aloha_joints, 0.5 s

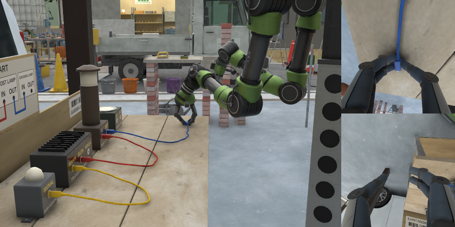R joints -4 1 124 -35 -82 -127, 539 -262 951, 33 -3 -95, -57 79 -22, 46, tips 0 -32 146, 12 31 147, -12 31 147. L joints -30 10 97 -28 -83 -114, 531 -3 838, 4 -18 -98, 82 56 -7, 8, tips 0 12 144, 12 -12 146, -12 -13 146. Torso joints 617. Base. Camera -399 1438 1290, 56 -79 -23, -82 -58 -1
[-0.526, 0.182, 1.693, -0.494, -1.455, -1.997, 0.06, 0.000, 0.012, 0.144, 0.012, -0.012, 0.146, -0.012, -0.013, 0.146, -0.064, 0.010, 2.164, -0.616, -1.424, -2.213, 0.37, 0.000, -0.032, 0.146, 0.012, 0.031, 0.147, -0.012, 0.031, 0.147, 0.617, 0.000, 0.000, 0.000]

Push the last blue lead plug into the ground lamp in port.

[-0.528, 0.202, 1.730, -0.520, -1.526, -1.952, 0.00, 0.000, -0.016, 0.128, 0.012, 0.011, 0.135, -0.012, 0.013, 0.134, -0.064, 0.010, 2.165, -0.616, -1.424, -2.213, 0.37, 0.000, -0.032, 0.146, 0.012, 0.032, 0.147, -0.012, 0.032, 0.147, 0.617, 0.000, 0.000, 0.000]
